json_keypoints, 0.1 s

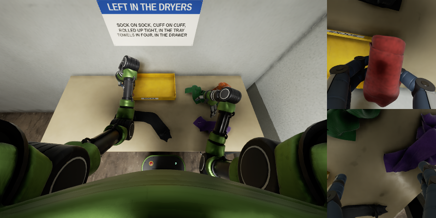R 465 -273 974, 0 0 -100, -79 -61 0, 126, tips 0 -75 145, 12 74 147, -12 74 146. L 618 249 993, 12 1 -99, -8 100 0, 23, tips 0 21 146, 12 -19 147, -12 -19 147. Base. Head 0 63. Camera 97 1 1674, 45 0 -89, 0 -100 0
{"right": {"points": [465.5, -272.9, 1093.8, 523.3, -228.7, 973.6, 407.4, -317.6, 973.9], "thumb": [0.0, -74.9, 145.3], "index": [11.5, 74.3, 146.6], "middle": [-11.5, 74.1, 146.5]}, "left": {"points": [603.4, 247.9, 1112.4, 616.0, 270.4, 993.3, 619.6, 227.8, 993.3], "thumb": [0.0, 21.0, 145.8], "index": [11.5, -19.1, 147.0], "middle": [-11.5, -18.8, 146.7]}, "base": [0.0, 0.0, 0.000], "head": [0.000, 1.100]}

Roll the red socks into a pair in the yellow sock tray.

{"right": {"points": [466.1, -273.6, 1093.5, 523.9, -229.4, 973.3, 407.9, -318.2, 973.6], "thumb": [0.0, -75.1, 145.7], "index": [11.5, 74.2, 146.6], "middle": [-11.5, 74.2, 146.4]}, "left": {"points": [604.0, 247.0, 1112.5, 616.7, 268.2, 993.4, 620.0, 228.5, 993.4], "thumb": [0.0, 19.4, 145.5], "index": [11.5, -17.6, 146.4], "middle": [-11.5, -17.6, 146.5]}, "base": [-0.1, 0.3, 0.000], "head": [0.001, 1.099]}
